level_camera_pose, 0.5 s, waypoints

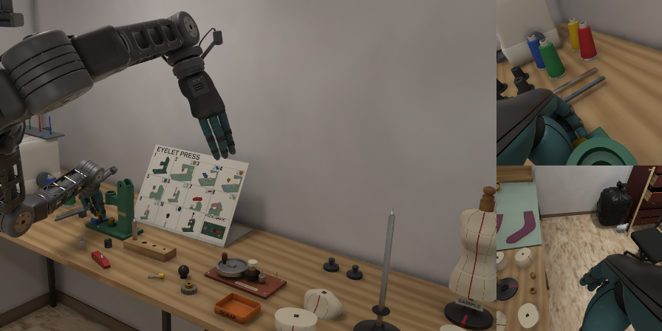R -50 258 1094, 22 88 42, 35 33 -88, 96, tips 15 -12 123, 21 106 124, 4 106 125, -13 107 122. L -516 736 1819, 28 95 13, 67 -10 -74, 29, tips 15 -25 125, 23 -69 125, 6 -69 125, -10 -41 66. Base. Camera 784, 1 28 96, 100 -3 0
R487565524522588542535533412096t500500500i500500500m500500500r500500500 L371684705528595513567490426029t500500500i500500500m500500500r500500500 B500500500

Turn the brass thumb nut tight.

L371684705530595509557490419008t500492499i500505500m500505500
